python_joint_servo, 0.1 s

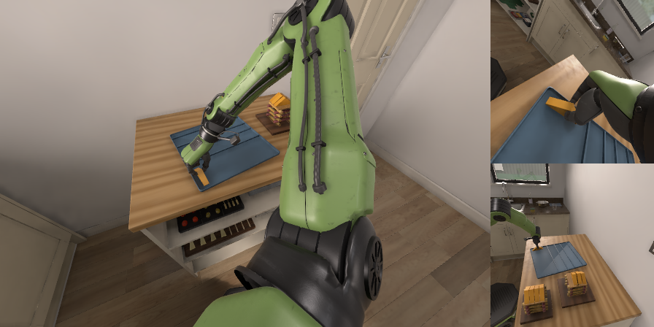R joints -34 132 113 24 74, 462 -266 38, 14 -4 -99, 30 95 0, 6, tips 15 31 124, 15 62 126, 7 44 67, -10 41 59. Torso joints 598. Base. Head -52 46. Camera 100 -64 474, 43 -55 -72, -79 -61 0
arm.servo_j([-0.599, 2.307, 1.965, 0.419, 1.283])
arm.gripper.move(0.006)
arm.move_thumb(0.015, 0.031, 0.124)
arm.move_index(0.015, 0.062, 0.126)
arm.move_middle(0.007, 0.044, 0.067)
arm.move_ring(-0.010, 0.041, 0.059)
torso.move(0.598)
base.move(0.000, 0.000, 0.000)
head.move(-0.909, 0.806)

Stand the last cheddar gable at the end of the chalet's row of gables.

arm.servo_j([-0.604, 2.306, 1.965, 0.414, 1.279])
arm.gripper.move(0.000)
arm.move_thumb(0.016, 0.039, 0.122)
arm.move_index(0.016, 0.054, 0.124)
arm.move_middle(0.007, 0.044, 0.065)
arm.move_ring(-0.010, 0.041, 0.058)
torso.move(0.609)
